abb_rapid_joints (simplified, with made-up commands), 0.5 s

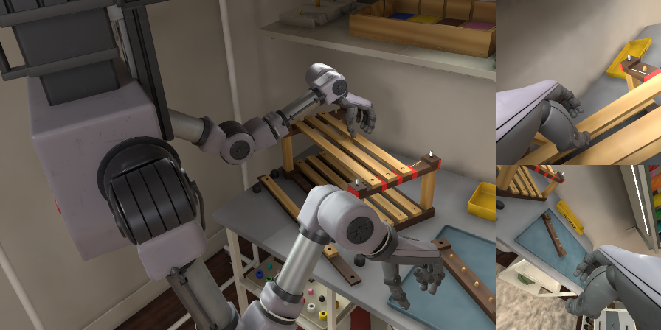R joints 6 8 138 -4 -104 -18, 421 -341 273, 7 -37 -93, 98 18 0, 42, tips 15 18 124, 23 75 126, 5 75 126, -11 40 66, -27 38 59. L joints 48 -1 63 3 -72 2, 728 246 230, 4 -9 -100, -100 0 -4, 35, tips 15 -22 124, 23 -72 126, 5 -72 125, -13 -72 122, -34 -73 109. Torso joints 689. Base. Camera -13 -759 924, 29 79 -54, 91 -41 -11
T_ROB_R: MoveAbsJ [6.3,7.9,138.3,-4.2,-103.8,-18.3], v10, fine, tool0;
T_ROB_R: g_MoveTo 42.1;
T_ROB_R: Set_thumb [14.6,18.2,124.4];
T_ROB_R: Set_index [23.0,75.2,125.7];
T_ROB_R: Set_middle [5.0,75.3,125.8];
T_ROB_R: Set_ring [-11.3,40.0,66.0];
T_ROB_R: Set_little [-27.0,37.6,59.2];
T_ROB_L: MoveAbsJ [47.7,-0.8,63.0,3.4,-71.6,2.1], v10, fine, tool0;
T_ROB_L: g_MoveTo 34.7;
T_ROB_L: Set_thumb [15.0,-21.9,124.2];
T_ROB_L: Set_index [22.7,-71.6,125.8];
T_ROB_L: Set_middle [5.0,-71.7,125.4];
T_ROB_L: Set_ring [-13.0,-72.4,121.9];
T_ROB_L: Set_little [-33.6,-73.2,109.5];
Set_torso [688.5];
Set_base [0.0,0.0,0.0];

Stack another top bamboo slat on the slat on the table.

T_ROB_R: Set_index [23.5,75.2,125.7];
T_ROB_R: Set_ring [-11.4,40.4,66.2];
T_ROB_R: Set_little [-27.4,37.9,59.5];
T_ROB_L: MoveAbsJ [46.9,-0.7,61.6,3.5,-69.2,1.9], v20, fine, tool0;
T_ROB_L: Set_thumb [14.9,-22.0,124.2];
T_ROB_L: Set_index [22.9,-71.6,125.8];
T_ROB_L: Set_ring [-13.1,-72.3,121.9];
T_ROB_L: Set_little [-33.7,-73.0,109.5];
Set_base [-0.1,0.1,0.0];
